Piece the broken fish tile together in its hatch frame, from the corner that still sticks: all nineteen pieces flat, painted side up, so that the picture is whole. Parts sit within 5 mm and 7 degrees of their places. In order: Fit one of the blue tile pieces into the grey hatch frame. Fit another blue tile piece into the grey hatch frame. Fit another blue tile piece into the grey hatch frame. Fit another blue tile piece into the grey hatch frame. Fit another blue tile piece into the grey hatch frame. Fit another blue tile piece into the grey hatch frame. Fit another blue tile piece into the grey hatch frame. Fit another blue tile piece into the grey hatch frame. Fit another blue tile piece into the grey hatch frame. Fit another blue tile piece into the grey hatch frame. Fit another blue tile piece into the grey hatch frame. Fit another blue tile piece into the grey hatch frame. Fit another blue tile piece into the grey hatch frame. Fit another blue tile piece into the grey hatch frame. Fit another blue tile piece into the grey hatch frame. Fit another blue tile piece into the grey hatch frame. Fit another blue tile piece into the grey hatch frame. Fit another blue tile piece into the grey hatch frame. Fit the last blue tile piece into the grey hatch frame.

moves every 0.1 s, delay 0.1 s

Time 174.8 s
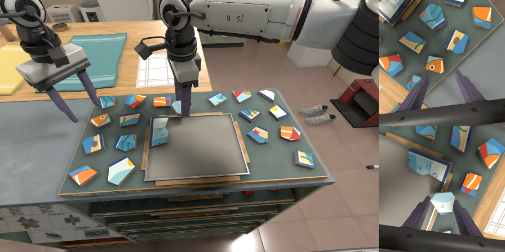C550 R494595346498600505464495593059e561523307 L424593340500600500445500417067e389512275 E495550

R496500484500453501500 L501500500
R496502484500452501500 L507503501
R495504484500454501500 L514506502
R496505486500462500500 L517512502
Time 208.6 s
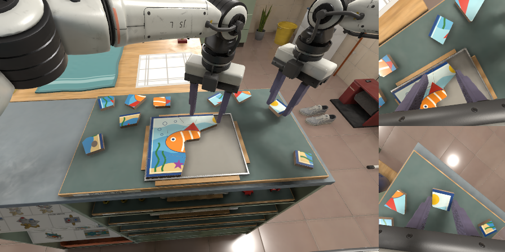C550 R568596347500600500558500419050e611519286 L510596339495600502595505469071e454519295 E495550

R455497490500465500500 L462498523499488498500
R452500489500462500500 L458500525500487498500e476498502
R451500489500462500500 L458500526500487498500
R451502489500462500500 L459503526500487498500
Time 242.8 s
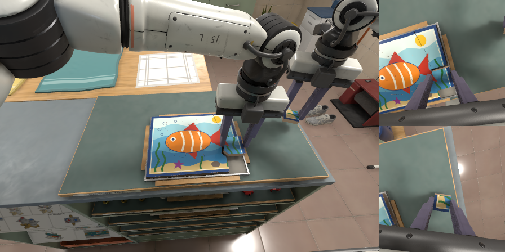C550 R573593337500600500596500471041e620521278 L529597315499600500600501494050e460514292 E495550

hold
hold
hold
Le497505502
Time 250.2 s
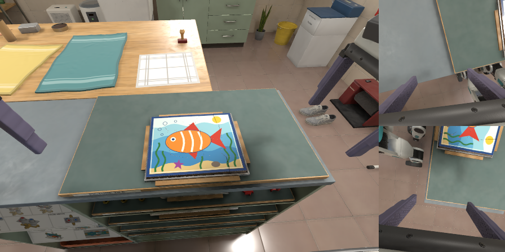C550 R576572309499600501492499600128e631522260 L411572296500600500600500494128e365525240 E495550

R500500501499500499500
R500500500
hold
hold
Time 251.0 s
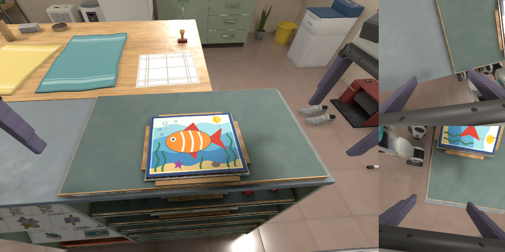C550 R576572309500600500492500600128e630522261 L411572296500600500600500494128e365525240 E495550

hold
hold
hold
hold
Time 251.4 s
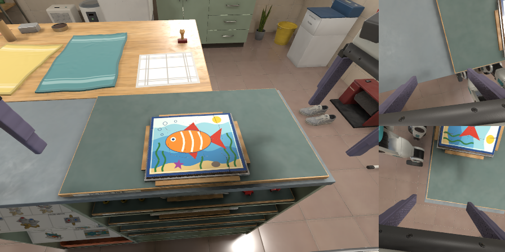C550 R576572309500600500492500600128e630522261 L411572296500600500600500494128e365525240 E495550

done
